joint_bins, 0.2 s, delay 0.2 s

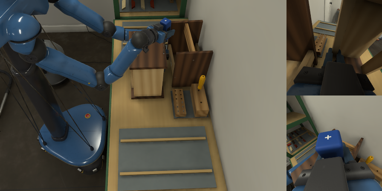R joints -9 38 108 36 -83 -21, 675 7 427, 64 69 -34, 74 -68 2, 46. L joints 0 41 44 73 -87 -95, 662 5 137, 3 -96 -29, -100 -3 -1, 15. Torso joints 715. Base. Camera 527 -1026 1278, 1 59 -80, 100 -2 0

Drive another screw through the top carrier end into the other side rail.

129 136 129 126 121 131 99 128 128 128 128 128 128 99 128 128 128 128
